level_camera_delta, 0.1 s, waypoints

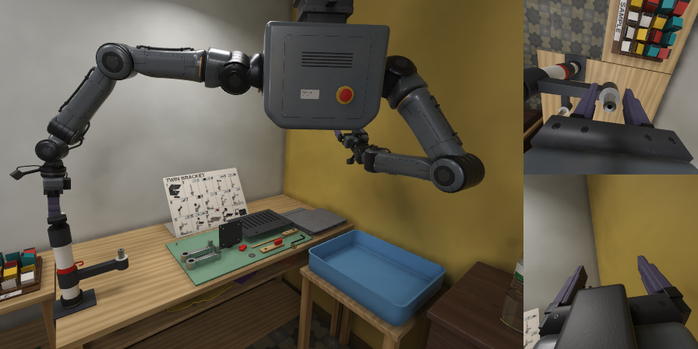R 392 107 1220, -10 -39 92, 99 -6 9, 94. L -683 367 822, -10 99 -8, -60 0 80, 46. Base. Camera 1394, 1 26 97, 100 -2 0

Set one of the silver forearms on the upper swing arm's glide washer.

R500500500499500500500 L510470500499500501500 B500500500
